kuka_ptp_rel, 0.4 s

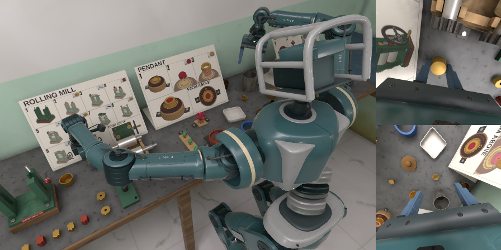R joints 141 39 -125 88 -46 88 -93, 464 -208 216, 1 16 -99, 75 65 11, 80. L joints 112 69 -120 59 -79 86 -103, 460 596 21, 1 0 -100, -100 0 -1, 37. Torso joints 249. Base. Camera -286 526 748, 66 -34 -67, -50 -87 -6

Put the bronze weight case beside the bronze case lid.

R: PTP_REL {A1 -9.42, A2 -1.53, A3 1.83, A4 -7.72, A5 0.15, A6 -3.65, A7 5.94}
L: PTP_REL {A1 5.79, A2 -1.00, A3 1.68, A4 -0.73, A5 -1.71, A6 7.32, A7 0.48}
L: GRIP(27.3)
